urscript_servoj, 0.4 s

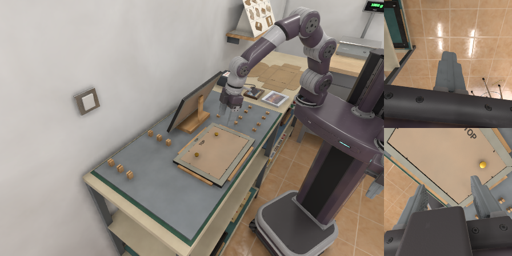R joints 9 17 21 89 0 45 0, 498 -254 205, 14 -2 -99, -14 -99 0, 70. L joints 15 1 17 128 0 35 0, 314 256 180, -1 -1 -100, -26 97 0, 0. Torso joints 765. Base. Camera 1001 355 758, -38 -69 -62, -88 48 0
servoj([0.1497, 0.2997, 0.3640, 1.5530, 0.0040, 0.7804, -0.0069]) # right
rq_move(65) # right
servoj([0.2631, 0.0096, 0.2891, 2.2377, 0.0038, 0.6165, -0.0037]) # left
rq_move(255) # left
set_torso([0.765])
set_base([0.000, 0.000, 0.0000])

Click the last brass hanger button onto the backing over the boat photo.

servoj([0.1513, 0.3010, 0.3642, 1.5522, 0.0066, 0.7807, -0.0079]) # right
servoj([0.2638, 0.0103, 0.2882, 2.2362, 0.0032, 0.6191, -0.0037]) # left
rq_move(146) # left
set_base([0.000, 0.000, 0.0003])
